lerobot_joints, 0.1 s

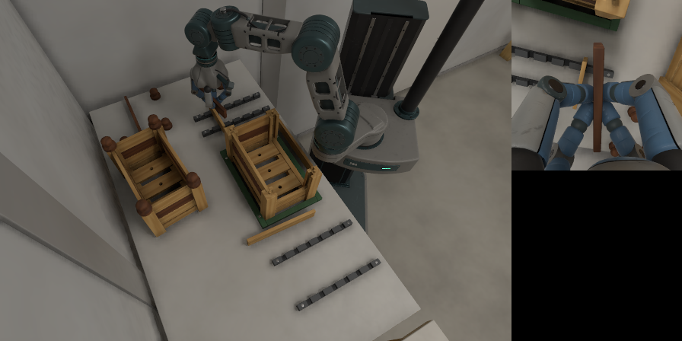R joints 44 57 15 88 1 77 -17, 107 -501 192, -1 -1 -100, 10 -99 1, 9, tips 0 -14 156, 17 0 156, 0 14 156, -13 0 154. Torso joints 587. Base. Camera 809 -260 979, -51 -7 -86, -15 99 1
{"j1.pos": 43.7, "j2.pos": 56.5, "j3.pos": 15.1, "j4.pos": 87.7, "j5.pos": 1.3, "j6.pos": 76.6, "j7.pos": -17.4, "grip.pos": 5, "thumb_x.pos": 0.0, "thumb_y.pos": -14.2, "thumb_z.pos": 155.9, "index_x.pos": 16.9, "index_y.pos": 0.0, "index_z.pos": 156.1, "middle_x.pos": 0.0, "middle_y.pos": 13.5, "middle_z.pos": 155.5, "ring_x.pos": -12.8, "ring_y.pos": 0.0, "ring_z.pos": 154.4, "t1.pos": 587.3, "forward.pos": 0.0, "left.pos": 0.0, "turn_left.pos": 0.0}

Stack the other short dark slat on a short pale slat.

{"j1.pos": 39.6, "j2.pos": 56.9, "j3.pos": 6.9, "j4.pos": 92.7, "j5.pos": 2.4, "j6.pos": 80.4, "j7.pos": -26.2, "grip.pos": 0, "thumb_x.pos": 0.0, "thumb_y.pos": 8.4, "thumb_z.pos": 141.9, "index_x.pos": -16.8, "index_y.pos": 0.0, "index_z.pos": 131.9, "middle_x.pos": 2.0, "middle_y.pos": -17.6, "middle_z.pos": 133.5, "ring_x.pos": 14.0, "ring_y.pos": 0.0, "ring_z.pos": 136.3, "t1.pos": 587.3, "forward.pos": 0.0, "left.pos": 0.0, "turn_left.pos": 0.0}
